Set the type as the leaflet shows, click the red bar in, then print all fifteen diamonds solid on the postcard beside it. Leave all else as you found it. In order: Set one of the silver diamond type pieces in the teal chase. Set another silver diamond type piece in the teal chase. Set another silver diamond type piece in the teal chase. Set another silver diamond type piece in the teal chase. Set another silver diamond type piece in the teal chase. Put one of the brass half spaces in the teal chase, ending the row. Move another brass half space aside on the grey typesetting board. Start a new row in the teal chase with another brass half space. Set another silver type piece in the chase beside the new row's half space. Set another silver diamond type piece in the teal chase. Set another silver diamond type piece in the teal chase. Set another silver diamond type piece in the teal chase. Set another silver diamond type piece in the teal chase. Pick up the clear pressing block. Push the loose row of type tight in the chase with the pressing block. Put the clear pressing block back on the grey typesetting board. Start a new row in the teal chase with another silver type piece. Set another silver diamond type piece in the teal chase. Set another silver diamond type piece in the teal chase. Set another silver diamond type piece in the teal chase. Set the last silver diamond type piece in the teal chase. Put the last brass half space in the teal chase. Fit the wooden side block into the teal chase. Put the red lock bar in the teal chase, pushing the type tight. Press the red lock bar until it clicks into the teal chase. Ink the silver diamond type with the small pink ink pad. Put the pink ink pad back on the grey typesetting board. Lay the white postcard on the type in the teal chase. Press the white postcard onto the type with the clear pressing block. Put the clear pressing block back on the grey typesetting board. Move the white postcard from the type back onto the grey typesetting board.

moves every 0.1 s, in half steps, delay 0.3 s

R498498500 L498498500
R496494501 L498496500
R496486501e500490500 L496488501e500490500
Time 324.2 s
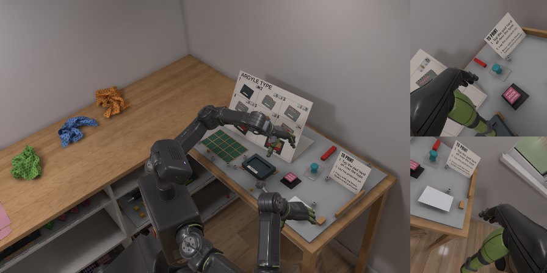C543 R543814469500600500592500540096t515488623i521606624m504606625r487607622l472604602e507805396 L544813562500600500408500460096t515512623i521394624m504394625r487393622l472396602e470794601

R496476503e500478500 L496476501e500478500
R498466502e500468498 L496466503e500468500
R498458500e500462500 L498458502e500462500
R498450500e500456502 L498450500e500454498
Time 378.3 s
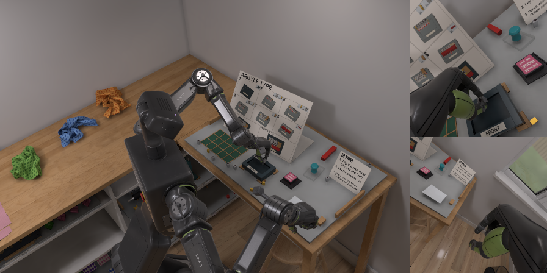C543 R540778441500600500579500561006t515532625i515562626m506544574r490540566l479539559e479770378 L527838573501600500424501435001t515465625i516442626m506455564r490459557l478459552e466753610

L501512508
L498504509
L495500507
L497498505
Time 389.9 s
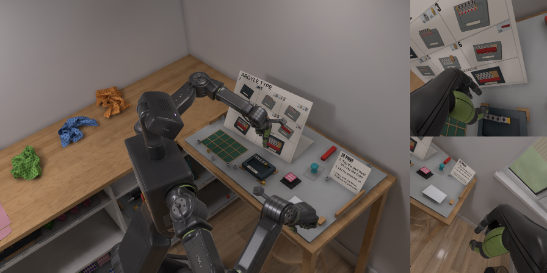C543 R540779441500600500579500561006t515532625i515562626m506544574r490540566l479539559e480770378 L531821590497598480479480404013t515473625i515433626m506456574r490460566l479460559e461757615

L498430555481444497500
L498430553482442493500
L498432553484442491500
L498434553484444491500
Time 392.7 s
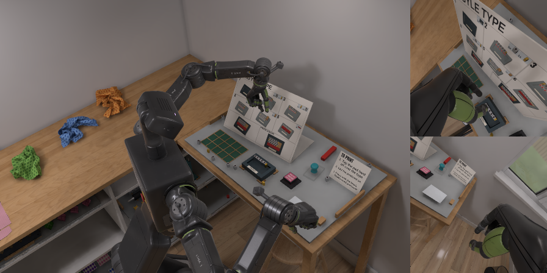C543 R540779441500600500579500561006t515532625i515562626m506544574r490540566l479539559e479770378 L530796605521590461552456427008t515470624i515437625m506456574r490460566l479460559e458747616

L487568409518560511500
L485568409518560509500
L487566409520560507500
L488568411519558505500
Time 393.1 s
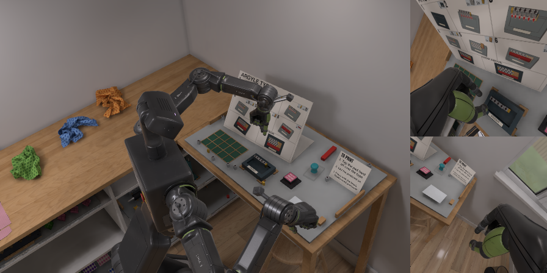C543 R541779441500600500579500561006t515532625i515562626m506544574r490540566l479539559e480770378 L527813583491595470513472405008t515470624i515437625m506456574r490460566l479460559e468752608

L487564417521556502500
L486562421520556500500
L486552435518550499500
L489544451514542497500
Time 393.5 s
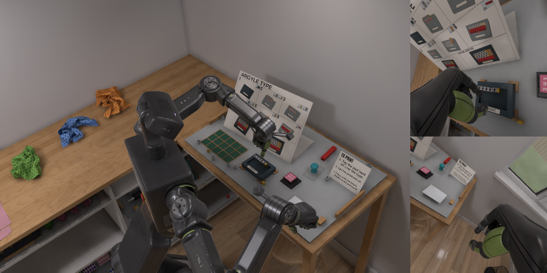C543 R540779441500600500579500561006t515532625i515562626m506544574r490540566l479539559e480770378 L525828564477597492472486405008t515470624i515437625m506456574r490460566l479460559e478757596

L492532467509532496500
L492524479508522497500
L494512491504512499500e506512489
Le502508498
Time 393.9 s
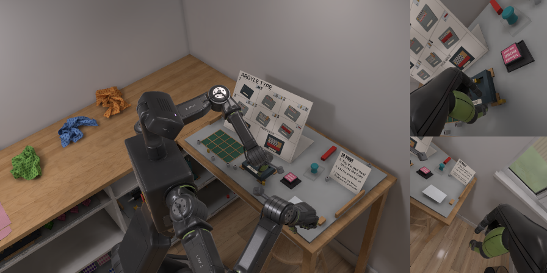C543 R540779441500600500579500561006t515532625i515562626m506544574r490540566l479539559e480770378 L523838553478597511443497418008t515470624i515437625m506456574r490460566l479460559e483760588

hold
L498498500500500498500
L498498500
hold
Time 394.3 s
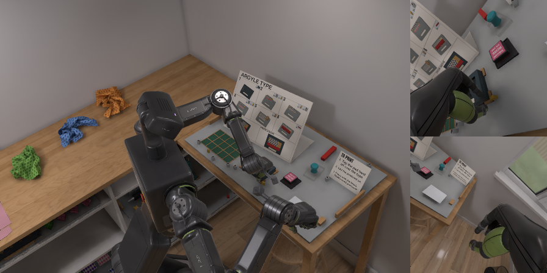C543 R540779441500600500579500561006t515532625i515562626m506544574r490540566l479539559e480770378 L522841550480597517434500425008t515470624i515437625m506456574r490460566l479460559e484762586

L498500502
L506510501
L512522500
L508528499500502500500
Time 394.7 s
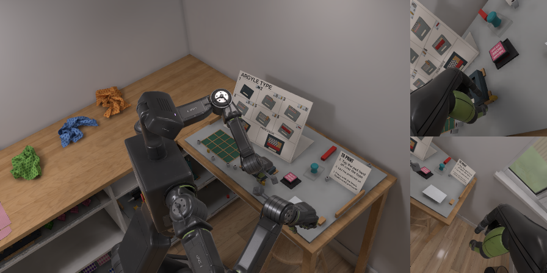C543 R540779441500600500579500561006t515532625i515562626m506544574r490540566l479539559e480770378 L522841550481597517434500425008t515470624i515437625m506456574r490460566l479460559e484762586

L500526500
L498518500
L498512500
L498508502
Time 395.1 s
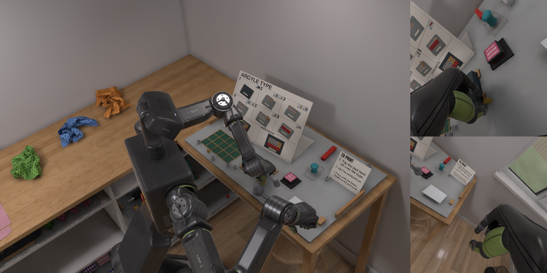C543 R541779441500600500579500561006t515532625i515562626m506544574r490540566l479539559e480770378 L525847550481597517433500425008t515470624i515437625m506456574r490460566l479460559e485765584

L496504503
hold
hold
L498498500t500495500i501504500
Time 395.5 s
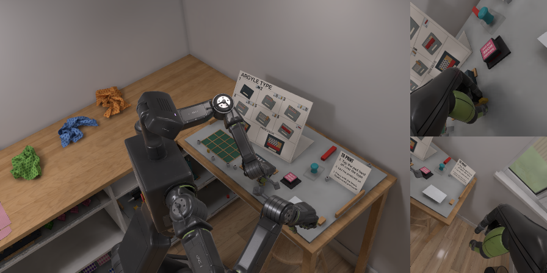C543 R540779441500600500579500561006t515532625i515562626m506544574r490540566l479539559e480770378 L525849550481597517433500426008t515470624i515437625m506456574r490460566l479460559e485767584

hold
Lt500495500i501505500
Lt500496500i500505500
Lt500496500i500504500
Lt500496500i500505500
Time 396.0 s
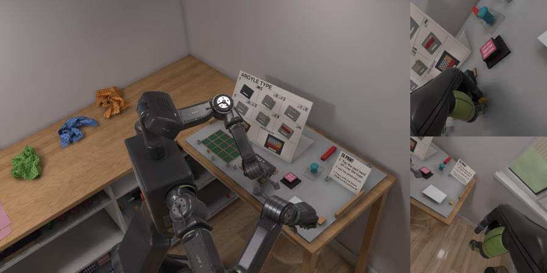C543 R540779441500600500579500561006t515532625i515562626m506544574r490540566l479539559e480770378 L524849550481597517433500425002t515466624i516440625m506456574r490460566l479460559e485767584

Lt500499500i500502500
Lt500495498i501506498m500500498r500500498l500500499
Lt501493497i502507497m500500497r500500497l500500497
Lt501491497i502508497m500500497
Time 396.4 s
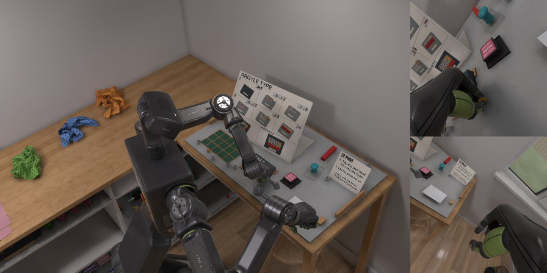C543 R540779441500600500579500561006t515532625i515562626m506544574r490540566l479539559e480770378 L524849550481597517433500425000t515463625i516444626m506456574r490460566l479460559e485767584

Li501508498m500500497r500500497
Lm500500497r500500497l501499498
Lm500500497l501499498
L498494500i501508497m500500497r500500497l501499498
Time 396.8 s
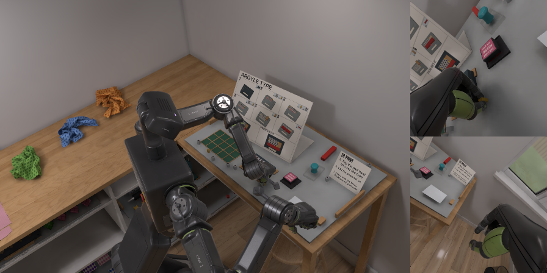C543 R540779441500600500579500561006t515532625i515562626m506544574r490540566l479539559e480770378 L525849550481597517433500425000t515462624i517445626m506456571r490460563l478460557e485767584

L496476503500498500500m500500497l500500498
L494458503500492500500
L487452504500476500500t501492498m500500497r500499498l500499498
L479456506500458500500
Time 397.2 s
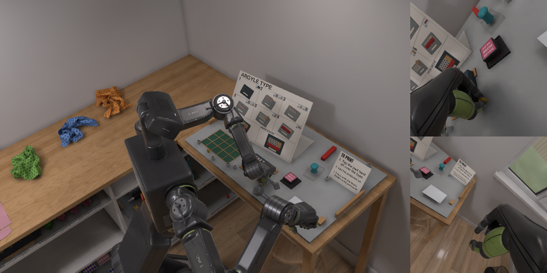C543 R540779441500600500579500561006t515532625i515562626m506544574r490540566l479539559e480770378 L525849550481597517433500425000t515463624i516445626m506456568r490460561l479459554e485767584

L470464512500444500500
L462472513500440500500m500499500r500498499e501488496
L456484514500438502500e502478491
L454496515500438502500e501478494
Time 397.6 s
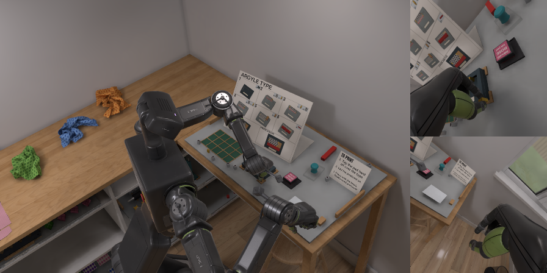C543 R540779441500600500579500561006t515532625i515562626m506544574r490540566l479539559e480770378 L522840550479597514447500415000t515463624i516445626m506456565r490459558l478459552e485763585

L456510514500438500500
L460520513500440500500
L468526512500448502500
L473528509500456502500
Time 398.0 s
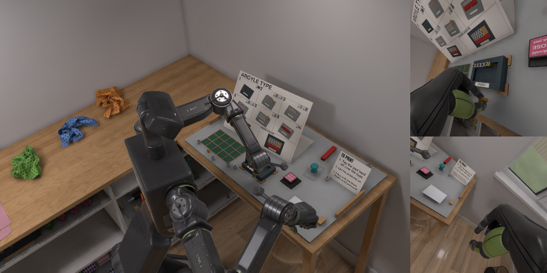C543 R540779441500600500579500561006t515532625i515562626m506544574r490540566l479539559e480770378 L512837553475597501496500400000t515462624i516445626m506455565r490458557l478458552e484760585

L481524506500466500500
L487520504500474500500
L492512503500486500500
hold
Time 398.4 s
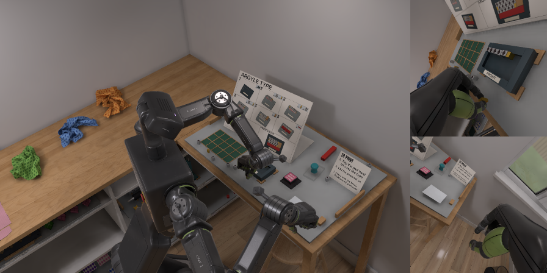C543 R540779441500600500579500561006t515532625i515562626m506544574r490540566l479539559e480770378 L507842555475597493529500404000t515462624i516445626m506455565r490458557l478458552e484765588

L498498500500500500500
L496498501
L496500501
L498508500
L500516500
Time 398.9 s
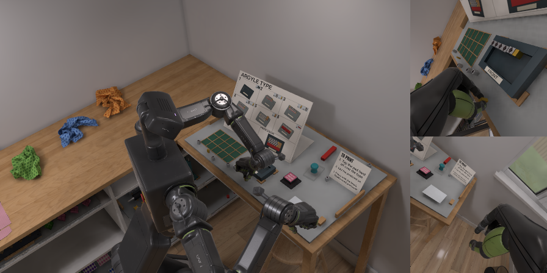C543 R540779441500600500579500561006t515532625i515562626m506544574r490540566l479539559e480770378 L505845555476597490541501409000t515462624i516445626m506455565r490458557l478458552e483768589

L500516500
L498510500
L498504500
L498502500t501494498i501506498
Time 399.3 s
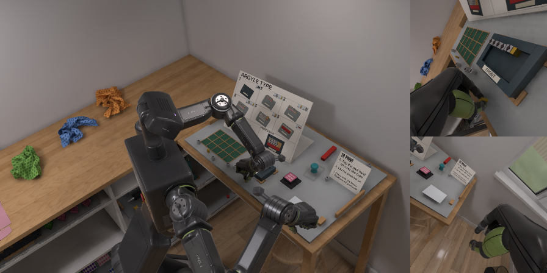C543 R540779441500600500579500561006t515532625i515562626m506544574r490540566l479539559e480770378 L505848555476597490541501409000t515462624i516445626m506455565r490458557l478458552e483769588

Lt500498499i500502499
Lt500501500i500499500
Lt500503500i500497500
Lt500504500i499496500
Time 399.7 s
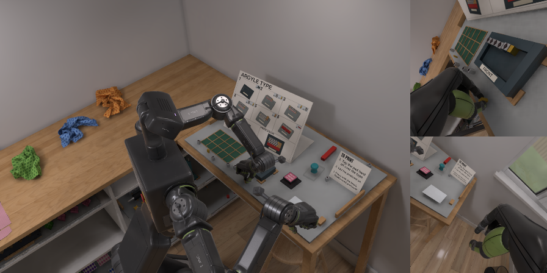C543 R540779441500600500579500561006t515532625i515562626m506544574r490540566l479539559e480770378 L506849555476597490540501409000t515463624i516445626m506455565r490458557l478458552e484770588

hold
Lt500501500i499497500m500500502r500500502l500501502
Lr500501504l500500503
Li500499500m500502505l500502505
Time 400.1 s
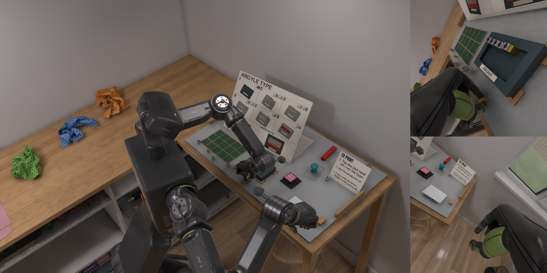C543 R540779441500600500579500561006t515532625i515562626m506544574r490540566l479539559e480770378 L506849555476597490540501409002t515466624i516442626m506455565r490458557l478458552e484770588

Lm500501504l500501503
Lm500499504r500500502
Lm500499503l500500502
Lr500500502
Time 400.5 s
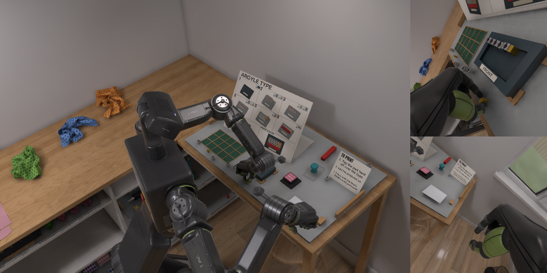C543 R540779441500600500579500561006t515532625i515562626m506544574r490540566l479539559e480770378 L506849555476597490540501409003t515467624i516440626m506456569r490459561l478460556e484770588

L496496503m500500502r500500502
L496480503m500500501l501500501
L498460500m500501501r500500502
L498440500m500501501e498456502
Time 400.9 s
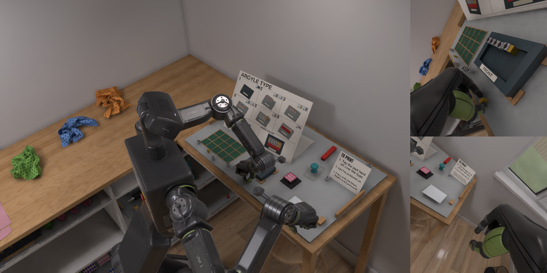C543 R540779441500600500579500561006t515532625i515562626m506544574r490540566l479539559e480770378 L505849555476597490540501409004t515467624i516440626m506456573r490459563l478460558e484770588

L496428501r500501501l500501501e498434498
L496422503r500501501e496434499
L498430500e493440497
L498458500
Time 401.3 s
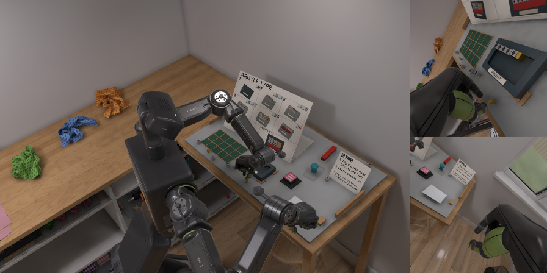C543 R540779441500600500579500561006t515532625i515562626m506544574r490540566l479539559e480770378 L506840555477597490540500409003t515467624i516440626m507456574r490459565l479460559e483765589

L496486501
hold
L498498502
B500500501
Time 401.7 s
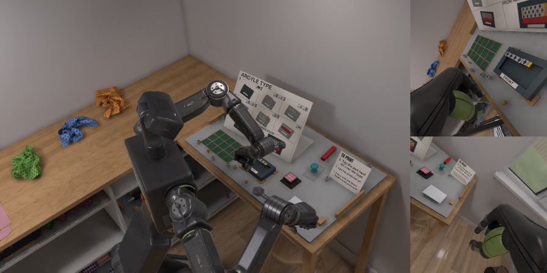C543 R540779441500600500579500561006t515532625i515562626m506544574r490540566l479539559e480770378 L505828555476597490540501409003t515467624i516440626m507456574r490460566l479461560e482753589

B502496507
B505490520
B509483535
B512477548
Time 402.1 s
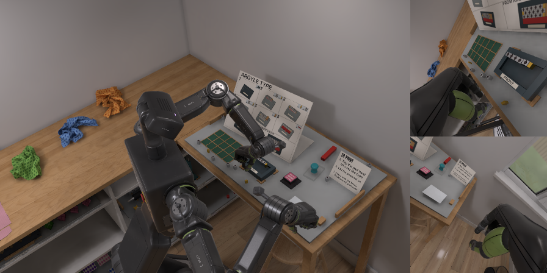C543 R541779441500600500579500562006t515532625i515562626m506544574r490540566l479539559e480770378 L505828555476597490541501409003t515467624i516440626m507456574r490460566l479461560e482753589

B515471558
B518467567
B520465572
B520465574
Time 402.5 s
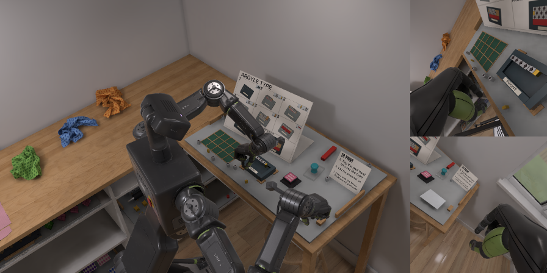C543 R556778451500600500569500572006t515532625i515562626m506544574r490540566l479539559e505770380 L505828559478597487553501415003t515467624i516440626m507456574r490460566l479461560e478753589

B520466572
B518468567
B516471560
B513475551
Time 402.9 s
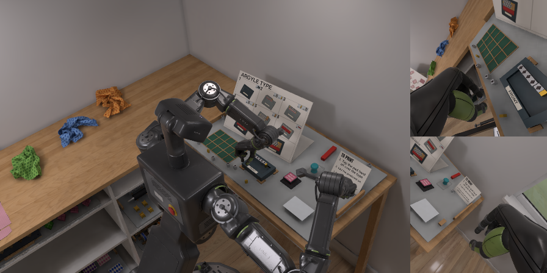C543 R578779471500600500552500585006t515532625i515562626m506544574r490540566l479539559e543770391 L505828565481597482570501429003t515467624i516440626m507456574r490460566l479461560e471753589

B510481538
B506488525
hold
hold
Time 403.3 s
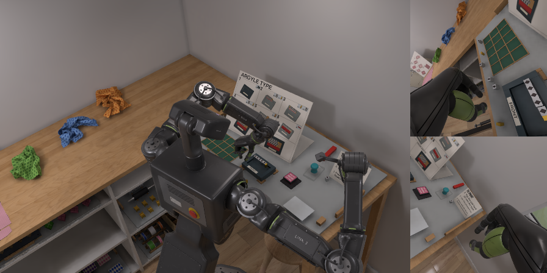C543 R590779486500600500539500592006t515532625i515562626m506544574r490540566l479539559e565770401 L504828569484597480580501439003t515467624i516440626m507456574r490460566l479461560e467753588

hold
hold
hold
hold
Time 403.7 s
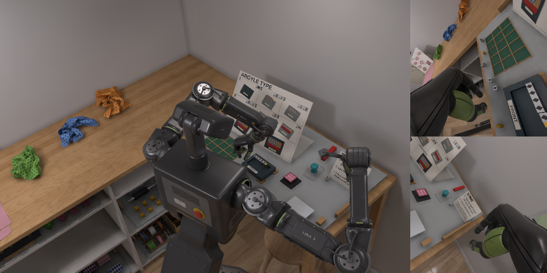C543 R591778490500600500537500593006t515532625i515562626m506544574r490540566l479539559e571770404 L503828570485597479581500442003t515467624i516440626m507456574r490460566l479461560e465752588

hold
hold
hold
L478500514502502498500t500506500i499495500
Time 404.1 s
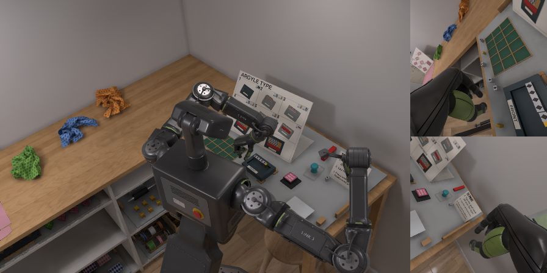C543 R592779490500600500537500593006t515532625i515562626m506544574r490540566l479539559e571770404 L504828570484597479581501442003t515467624i516440626m507456574r490460566l479461560e466753587

L461502530505504495500
R498498500 L441508545509506492500e451474521
L427514558511508492500e439464521
L415520566511508492500e423472526
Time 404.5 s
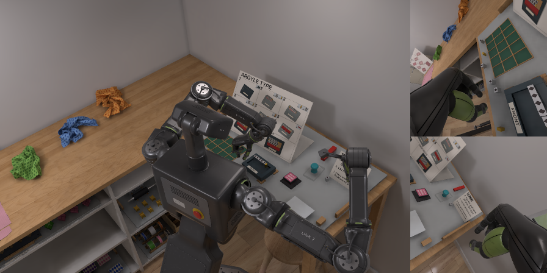C543 R592779489500600500537500593006t515532625i515562626m506544574r490540566l479539559e571770404 L500829573486597481580500441009t515471624i515436626m507456574r490460566l479461560e462752590

L407524570510508490500e404498534
L407526572512508490500e398510531
L413530569512508490500
L425528558510508490500
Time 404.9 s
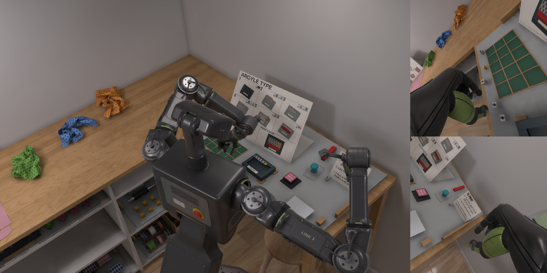C543 R592779490500600500537500593006t515532625i515562626m506544574r490540566l479539559e571770404 L486832586491599489577500437011t515472624i515435626m507456574r490460566l479461560e451747594

L436524550509508492500e419522511
L450520538507506495500e430530509
L462516527505504495500e442532505
L481508516504502497500e470520501
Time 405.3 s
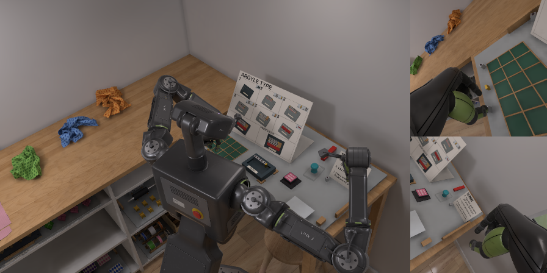C543 R591779490500600500537500593006t515532625i515562626m506544574r490540566l479539559e571770404 L469839600498600497573499432011t515472624i515435626m507456574r490460566l479461560e429749599

hold
hold
hold
L497508507500498500500
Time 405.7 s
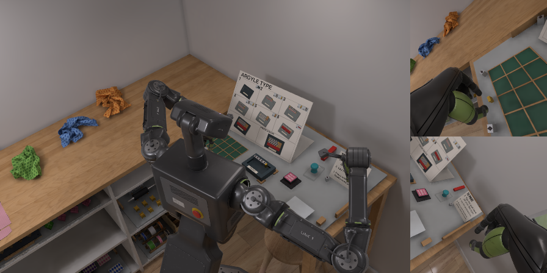C543 R591779490500600500537500593006t515532625i515562626m506544574r490540566l479539559e571770404 L462842605500600500571500430011t515472624i515435626m507456574r490460566l479461560e417755600

L499518514
L498522513500498500500
L499522504e500526502
L498518498e498526502
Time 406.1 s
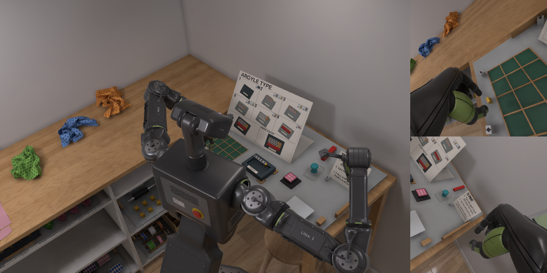C543 R592779490500600500537500593006t515532625i515562626m506544574r490540566l479539559e571770404 L463844607500600500572500431011t515472624i515435626m507456574r490460566l479461560e418756600

L496514499e494522501
Re500496500 L498506500
L498508498
hold
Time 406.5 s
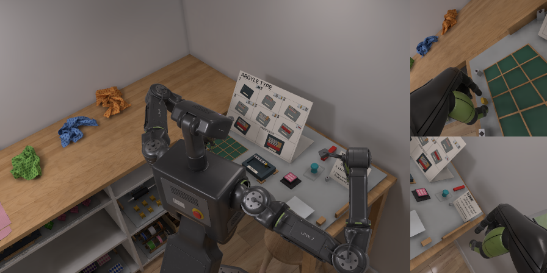C543 R592778490500600500537499593006t515532625i515562626m506544574r490540566l479539559e571770404 L463848608500600500572500431011t515472624i515435626m507456574r490460566l479461560e418760601

hold
hold
Lt500494500i501506500
hold
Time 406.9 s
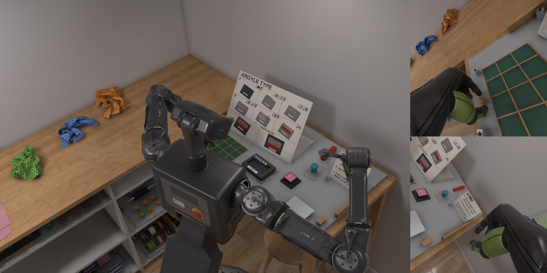C543 R592779490500600500537500593006t515532625i515562626m506544574r490540566l479539559e571770404 L463849607500600500572500431011t515472624i515435626m507456574r490460566l479461560e418761601

Li501507500
Lt500495500i500506500
L498498500t500496500i500506500
Lt500498499i500504498
Lt501494498i501508497m500500498r500500498l500499498
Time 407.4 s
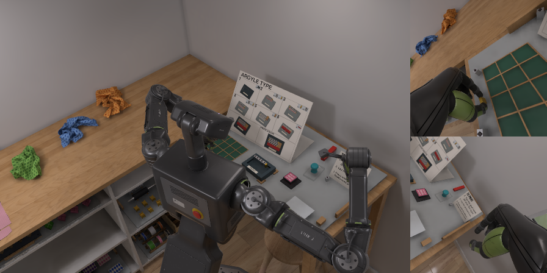C543 R592779490500600500537500593006t515532625i515562626m506544574r490540566l479539559e571770404 L463849607500600500572500431003t515467624i516441626m507456574r490460566l479461560e418761601

Lt501493497m500500497r500500497l501500497
Lt501491498i501508498m500500497l501500497
Lt501492498m500500497r500500497l501499497
Lm500500497r500500497l500500498
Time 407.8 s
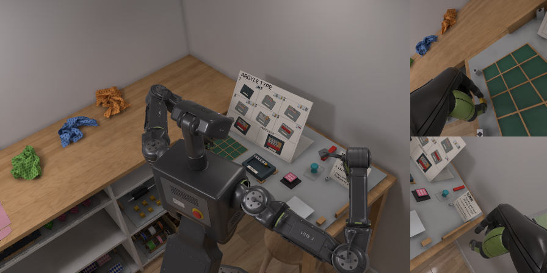C543 R592779490500600500537500593006t515532625i515562626m506544574r490540566l479539559e571770404 L463849607500600500572500431002t515467625i516443626m507456574r490460565l478461559e418761601

Lm500500497l500500498
Lm500500497r500500497l500500498
L500488498
L503466495500502500500m500500497r499499498l500499498
